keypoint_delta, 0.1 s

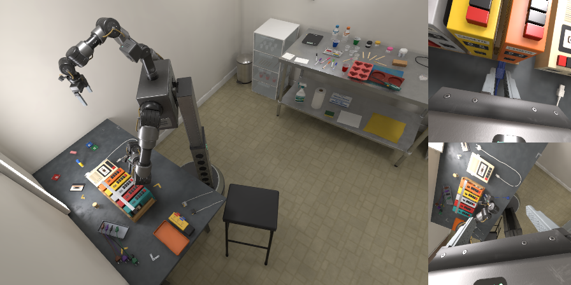R -835 854 1080, 0 100 0, -8 0 100, 110. L -755 1439 929, -32 87 -38, -78 -1 63, 18. Base. Camera 1511, -8 78 62, 100 10 0

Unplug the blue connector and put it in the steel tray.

R500500498500500500500500500 L543480473510504502480504523 B500500500
